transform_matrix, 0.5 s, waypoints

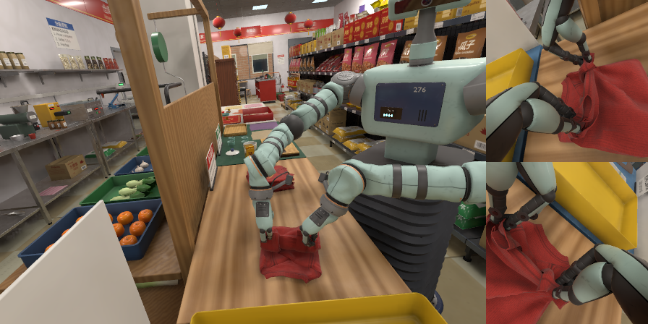R 614 -93 894, -22 -20 -96, 68 67 -29, 2, tips 12 28 105, 17 42 105, 3 43 105. L 540 -5 893, -22 -19 -96, -97 16 19, 0, tips 13 -32 106, 19 -44 106, 5 -42 106. Base. Camera 941 312 1333, -51 -77 -37, -81 58 -10
right matrix: -0.697 0.683 -0.217 0.614 0.717 0.668 -0.199 -0.093 0.009 -0.295 -0.956 0.894; gripper: 0.002; thumb: 0.012 0.028 0.105; index: 0.017 0.042 0.105; middle: 0.003 0.043 0.105
left matrix: -0.115 -0.969 -0.217 0.540 -0.968 0.158 -0.193 -0.005 0.222 0.188 -0.957 0.893; gripper: 0.000; thumb: 0.013 -0.032 0.106; index: 0.019 -0.044 0.106; middle: 0.005 -0.042 0.106
base: 0.000 0.000 0.000

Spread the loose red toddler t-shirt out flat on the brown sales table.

right matrix: -0.697 0.686 -0.209 0.621 0.717 0.667 -0.203 -0.088 0.000 -0.291 -0.957 0.894; gripper: 0.032; thumb: 0.013 0.017 0.105; index: 0.017 0.062 0.105; middle: 0.003 0.062 0.105
left matrix: -0.109 -0.973 -0.204 0.547 -0.971 0.148 -0.187 0.002 0.212 0.178 -0.961 0.894; gripper: 0.032; thumb: 0.013 -0.017 0.105; index: 0.018 -0.062 0.106; middle: 0.003 -0.062 0.105
